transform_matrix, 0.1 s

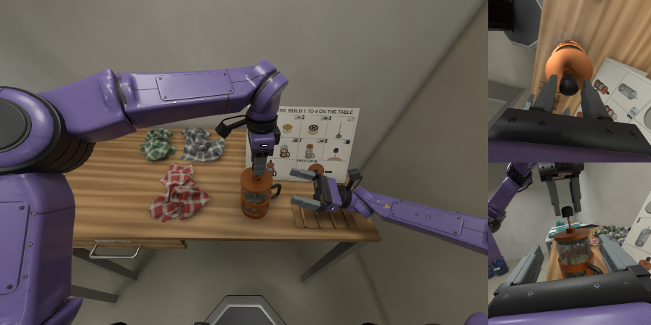R 428 -153 1009, 17 97 18, 98 -17 0, 94. L 451 -38 1075, 0 0 -100, 99 10 0, 42. Base. Head 0 45. Camera 131 0 1403, 71 0 -71, 0 -100 0
right matrix: -0.031 0.985 0.172 0.428 -0.172 -0.175 0.969 -0.153 0.985 0.000 0.175 1.009; gripper: 0.094
left matrix: -0.105 0.995 -0.001 0.451 0.994 0.105 -0.005 -0.038 -0.005 -0.001 -1.000 1.075; gripper: 0.042
base: 0.000 0.000 0.000
head: 0.001 0.787

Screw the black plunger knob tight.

right matrix: -0.032 0.985 0.172 0.428 -0.171 -0.175 0.970 -0.153 0.985 0.002 0.174 1.009
left matrix: -0.616 0.788 0.002 0.451 0.788 0.616 -0.004 -0.037 -0.004 -0.001 -1.000 1.075
head: 0.003 0.786
